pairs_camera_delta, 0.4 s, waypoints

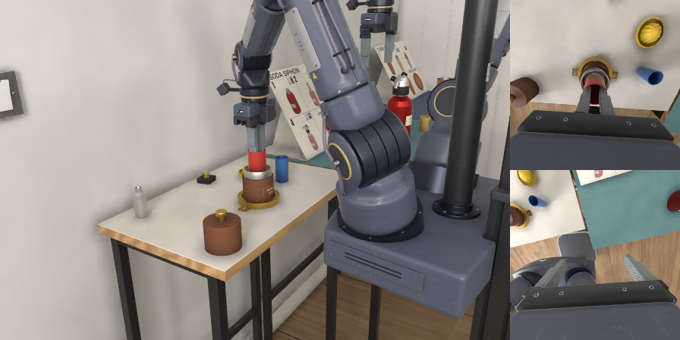R 326 -293 1200, 4 94 34, 69 -27 68, 110. L 4 -48 1091, 4 94 34, 58 -29 76, 15. Base. Camera 1277, -4 -94 -34

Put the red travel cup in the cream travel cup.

R: position x=+0 y=+0 z=+0 | L: position x=+2 y=+46 z=+16 rotation rx=+0.1 ry=+0.0 rz=+0.0 grip=+3
